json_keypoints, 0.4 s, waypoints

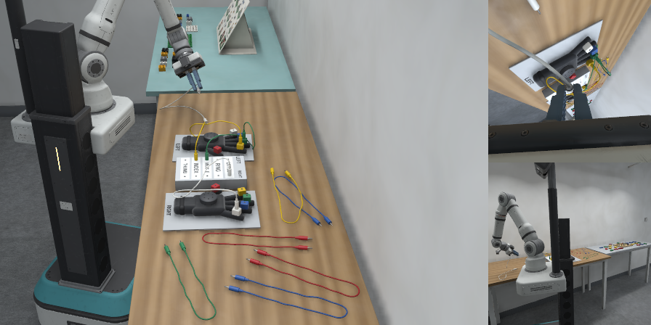R 254 -334 164, -57 -53 -63, 26 -84 47, 10. Base. Camera -1698 -1009 1051, 84 21 -51, 25 -97 1
{"arm": {"points": [322.3, -271.0, 239.8, 249.8, -321.4, 157.1, 257.8, -347.1, 171.3]}, "base": [0.0, 0.0, 0.000]}

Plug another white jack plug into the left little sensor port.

{"arm": {"points": [310.3, -307.3, 268.2, 243.2, -355.3, 180.5, 237.9, -368.9, 194.2]}, "base": [0.1, 0.0, 0.000]}
